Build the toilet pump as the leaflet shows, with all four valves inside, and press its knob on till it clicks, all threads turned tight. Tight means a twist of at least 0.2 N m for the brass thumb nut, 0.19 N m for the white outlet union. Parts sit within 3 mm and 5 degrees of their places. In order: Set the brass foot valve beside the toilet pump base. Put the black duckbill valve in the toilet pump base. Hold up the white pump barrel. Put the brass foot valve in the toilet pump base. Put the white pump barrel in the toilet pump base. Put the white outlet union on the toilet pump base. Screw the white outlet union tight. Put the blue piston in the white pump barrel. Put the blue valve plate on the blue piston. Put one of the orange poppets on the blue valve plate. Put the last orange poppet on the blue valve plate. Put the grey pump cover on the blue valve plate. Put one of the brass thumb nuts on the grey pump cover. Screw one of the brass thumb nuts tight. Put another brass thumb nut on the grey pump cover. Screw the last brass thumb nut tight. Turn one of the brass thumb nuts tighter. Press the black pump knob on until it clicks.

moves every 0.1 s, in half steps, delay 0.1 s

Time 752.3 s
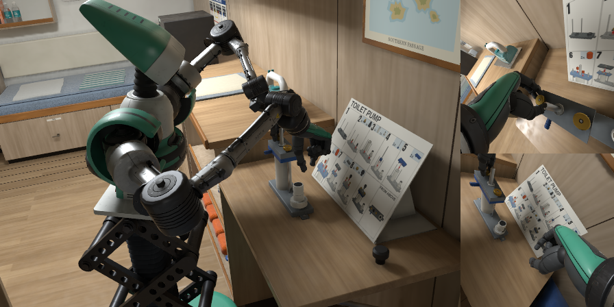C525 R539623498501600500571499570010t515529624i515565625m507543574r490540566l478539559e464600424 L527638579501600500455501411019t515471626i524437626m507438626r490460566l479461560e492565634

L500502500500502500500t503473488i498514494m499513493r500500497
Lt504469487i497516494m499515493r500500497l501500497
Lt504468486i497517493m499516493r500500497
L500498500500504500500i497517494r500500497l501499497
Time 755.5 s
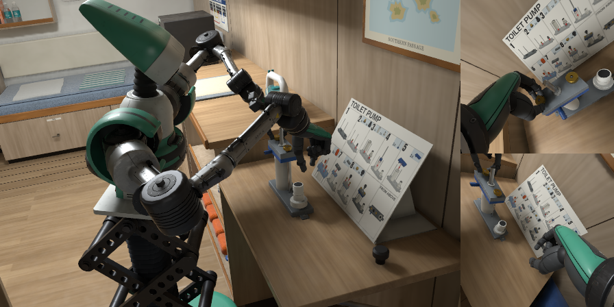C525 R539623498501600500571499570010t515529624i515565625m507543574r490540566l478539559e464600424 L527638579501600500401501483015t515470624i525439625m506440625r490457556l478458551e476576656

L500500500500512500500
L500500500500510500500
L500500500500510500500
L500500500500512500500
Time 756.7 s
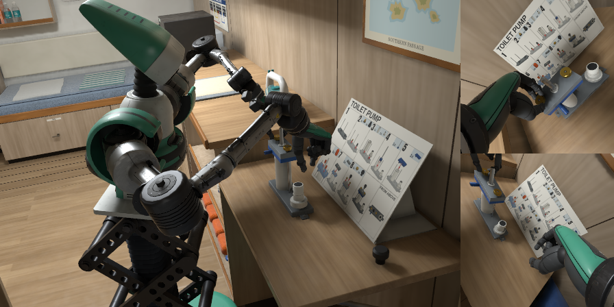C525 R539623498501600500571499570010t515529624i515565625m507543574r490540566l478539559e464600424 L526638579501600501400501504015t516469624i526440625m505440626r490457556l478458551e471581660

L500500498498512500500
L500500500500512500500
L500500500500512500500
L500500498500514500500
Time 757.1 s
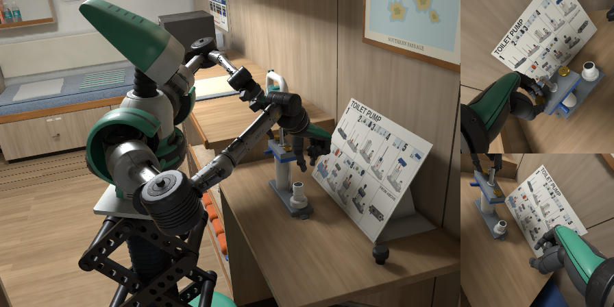C525 R539623498501600500571499570010t515529624i515565625m507543574r490540566l478539559e464600424 L526638579501600500401501510015t516469624i526440625m505440626r490457556l478458551e470582662

L500500498500520500500
L500500500500500500500
hold
hold
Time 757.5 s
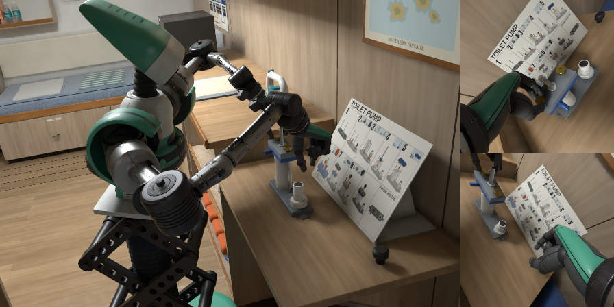C525 R539623498501600500571499570010t515529624i515565625m507543574r490540566l478539559e464600424 L526638579502600500401502515015t516469624i526440625m505440626r490457556l478458551e469583662

hold
hold
L500500500500506500500
L500500500500510500500
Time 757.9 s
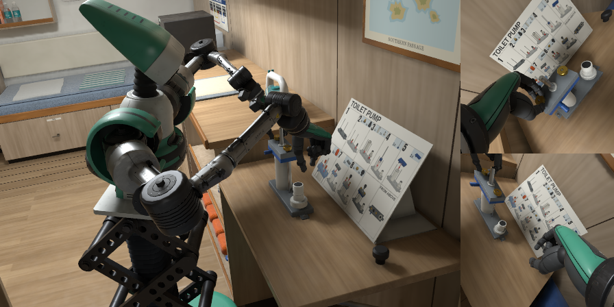C525 R539623498501600500571499570010t515529624i515565625m507543574r490540566l478539559e464600424 L526638579502600500401502514014t516469624i526440625m505440626r490457556l478458551e469583662

L500500500500512500500
L500500500500512500500
L500500500500510500500t495469487i495517493m501515492
hold
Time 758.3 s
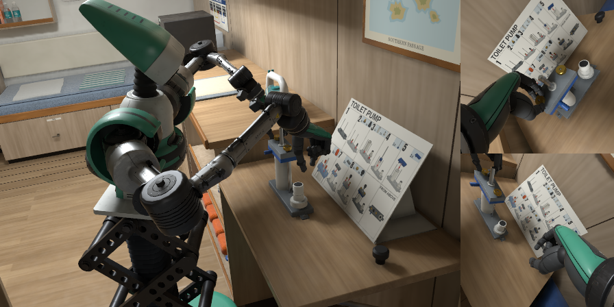C525 R539623498501600500571499570010t515529624i515565625m507543574r490540566l478539559e464600424 L526638579502600500402502521015t516469624i526440625m505440626r490457556l478458551e468585663

L500500500500498500500
L500500500500498500500m500514493
hold
Li497515494
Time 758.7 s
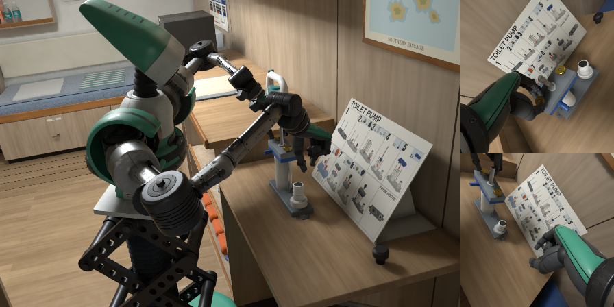C525 R539623497501600500571499570010t515529624i515565625m507543574r490540566l478539559e464600424 L527638578502600500402502521016t515470624i524441625m508438626r490457556l478458551e468585663

L500500504
hold
Rt500495501i500507502m499500506
Rt500482502i499521502m499503522
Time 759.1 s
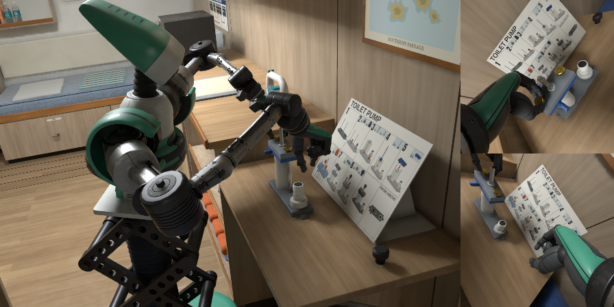C525 R539623498501600500571499570010t515529624i515565625m507543574r490540566l478539559e464600424 L526638578502600500402502521016t514470624i524442625m508437626r490457556l478458551e468585663

Rt500468501i505532501m498525544 Lt498469487
Rt500466498i505530498m500557544
Rt500475497i508521497m500557528
Rm502536507
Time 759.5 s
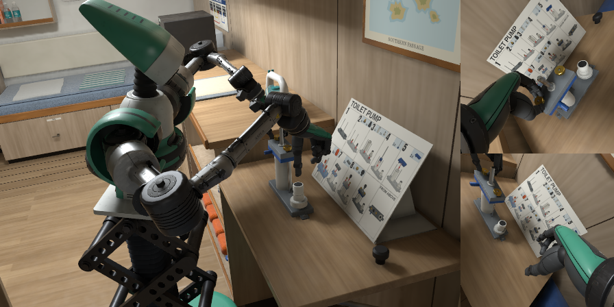C525 R539623498501600500571499570078t515496625i519599626m504580624r490540566l478539559e464600424 L526638578502600500402502521015t514470624i524442625m508437626r490457556l478458551e468585663

Rm501516500
Lt499468486
hold
hold
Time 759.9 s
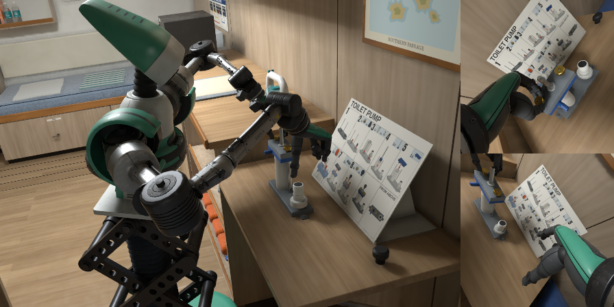C525 R539623498501600500571499570096t515488623i523604625m506606626r490540566l478539559e464600424 L526638578502600500402502521015t514470624i524442625m508437626r490457556l478458551e468585663

L500500502
Lt500469487m497517492
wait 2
Rt500506501i500498500m500498499 Lt500474491i497511496m499515494
Rt500512501i500493500m500492499 L500498506t500490497i499504499m500506498
Rt500515501i501489500m500488500 Lt500501500i500499500m501500500
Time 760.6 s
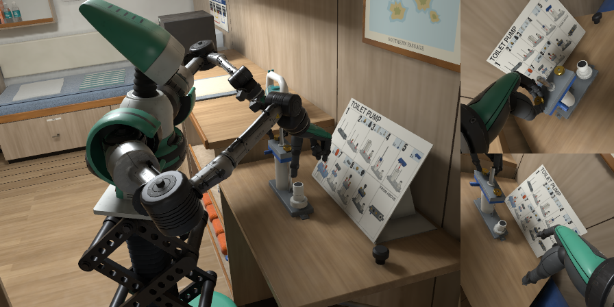C525 R539623498501600500571499570093t515494624i523600626m506603625r490540566l478539559e464600424 L526638578502600500402502521016t515470624i524441625m507437626r490457556l478458551e468585663

R500500504t500513500m500488500 Lt500501500i500499500m500499500
R495502522t500512500i500491499m500488500 Lt499502500i500499500m500498500
R490504544t500513500i500489500m500488500 L500496504t499502499i500499499m500498499
R487504571500498500500t500514500i500488500m500488500 L500482504t499505499i500495499m500496499r500500501l500500501
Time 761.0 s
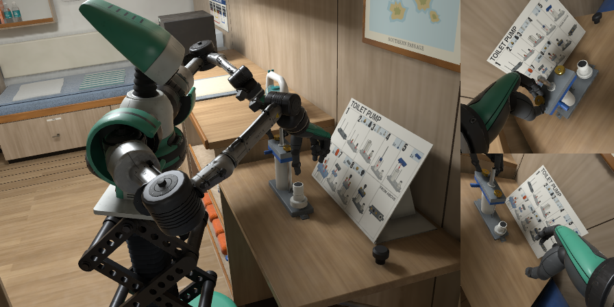C525 R538623501501600500571499570062t515510624i524587625m506588625r490540566l478539559e466600425 L526637579502600500402502521021t515472624i525438626m507434626r490457556l478458551e468585663

R484500591500494500500t500506500i500487500m500488500 L502466504t500507500i500489499m500493499r500502504
R485492605500490498500t500503500i500495500m500489500 L508454510500502500500t500505501i499489500m499495500r500503505l501502505
R489484612500488498500t500502500i500495500m500495500e565484555 L517448521500504500500i499494501r500502506l500501503
R495486614500486500500i500497500m501497500e567482563 L534446540500506500500i499499501l501502505
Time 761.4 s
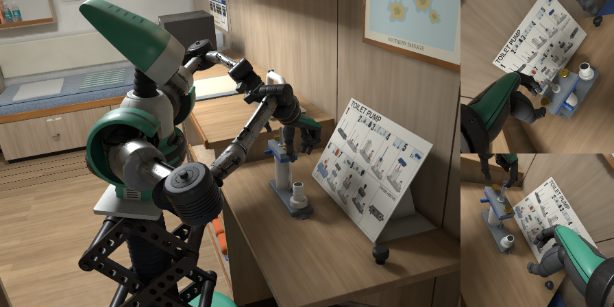C525 R535622521501600500567499574043t515518624i524576625m506574625r490540566l478539559e477599433 L528629581502600500403502522036t514479624i524427625m507428625r490460561l478460555e466585664

R499496614500484500500t500500499i500499500e565488569 L547446556500510502500t501499500l500501504
R499514614500486500500t500505499i500497499m500496499r500500499l501500499e561500573 L553444567500510502500i500501500r500500502
R499528610502488500500t500501500i500499500m500499500r499500500l501500500e553506573 L553440569500510502500r500500502
R494536596502492498500t500505500i500497500m500498500r500500499l501500499 L551436566500510500500r500500502l501500501
